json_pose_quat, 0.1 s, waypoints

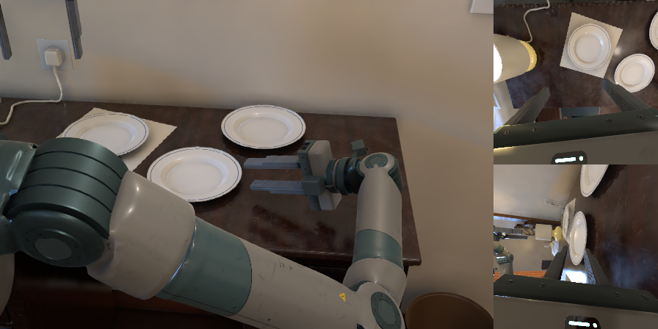R 590 -387 58, 33 90 -28, -9 -26 -96, 40. L 669 42 266, 0 0 -100, 12 -99 0, 128. Camera -410 -477 778, 82 9 -57, 11 -99 0
{"right": {"position": [0.590, -0.387, 0.058], "rotation": [0.591, -0.788, 0.139, -0.105], "gripper": 0.040}, "left": {"position": [0.669, 0.042, 0.266], "rotation": [0.000, 0.998, 0.062, 0.001], "gripper": 0.128}}

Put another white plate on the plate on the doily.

{"right": {"position": [0.600, -0.358, 0.038], "rotation": [0.591, -0.788, 0.138, -0.103]}, "left": {"position": [0.669, 0.043, 0.266], "rotation": [-0.001, 0.998, 0.059, -0.001]}}
